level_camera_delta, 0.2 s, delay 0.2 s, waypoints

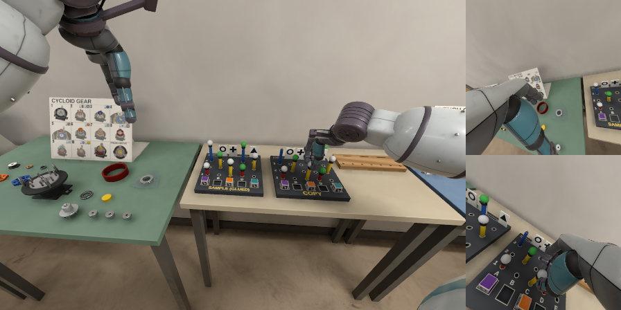R 310 423 570, 0 100 0, 7 0 100, 16, tips 21 41 153, 34 78 154, 9 76 155. L -249 143 419, 0 100 0, 50 0 -86, 119, tips 22 14 152, 30 -130 154, 6 -130 154. Base. Camera 1351, 0 56 83, 100 0 0

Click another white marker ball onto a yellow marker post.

R500506500501500501485t501515496i498494498m500492497 L500500500500500500500 B500500500
